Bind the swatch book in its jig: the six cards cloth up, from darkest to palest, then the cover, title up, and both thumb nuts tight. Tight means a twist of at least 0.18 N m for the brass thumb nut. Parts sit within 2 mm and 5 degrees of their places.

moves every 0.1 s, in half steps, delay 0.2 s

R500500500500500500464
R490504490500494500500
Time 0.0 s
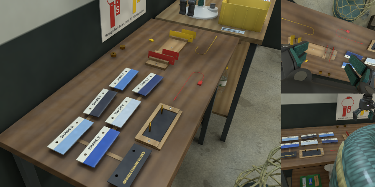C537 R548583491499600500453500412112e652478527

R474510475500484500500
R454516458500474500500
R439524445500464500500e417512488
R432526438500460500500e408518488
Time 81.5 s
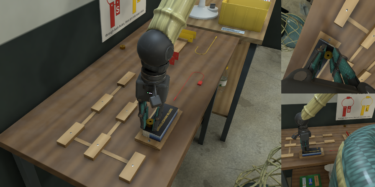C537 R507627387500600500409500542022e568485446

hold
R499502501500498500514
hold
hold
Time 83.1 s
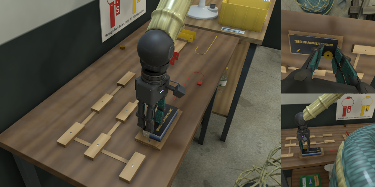C537 R507627387499600500456500410036e561505473

R500500500500394500500e491546534
R501500499500394500500e491544528
R500500500500396500500e492538524
R500500500500398500500e494538525
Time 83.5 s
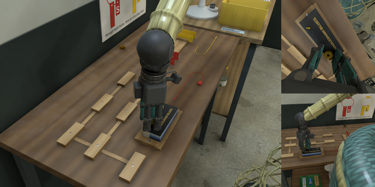C537 R507627387499600500536500407036e559516481

R500500497500398500500
R500502497500398500500e494536517
R500500500500400500500e495534518
R501500501500398500500e495534518
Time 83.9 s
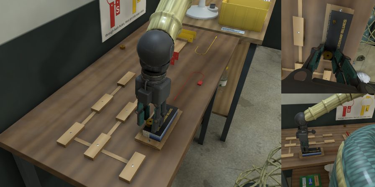C537 R507627387499600500592500460036e557524486

R501500499500398500500
R499500499500398500500e496530510
R499500499500400500500e497532514
R501502501500398500500e497530511
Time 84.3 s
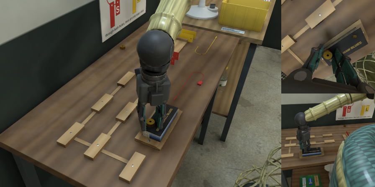C537 R507627387500600500593500536036e557530489

R500500500500400500500e498524510
R501500499500400500500e498524510
R500498500500398500500
R500500500500402500500e498520507
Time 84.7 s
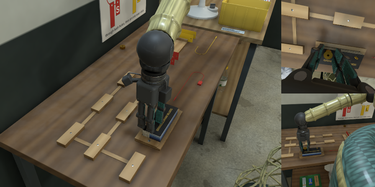C537 R507627387500600500541500591036e556536491

R501500499500432500500
R500502500500472500500
hold
hold
